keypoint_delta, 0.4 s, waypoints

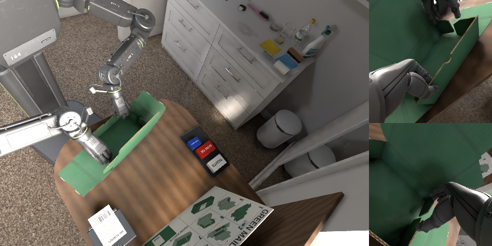R -152 805 289, -3 100 2, 86 4 -51, 69, tips 13 -2 104, 17 81 105, 3 78 105, -10 81 102, -22 79 90. L -113 839 473, -6 99 8, -59 -10 80, 0, tips 16 -27 103, 17 -37 104, 4 -35 101, -10 -38 103, -24 -40 92. Base. Camera 888, 19 86 48, 98 -22 0

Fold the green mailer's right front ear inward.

R482515511514507492522491487t500500500i500500500m500502501r500500500l499503499 L500508499499499501499499501t501469485i498514492m500500500r500500500l500500500 B500500500
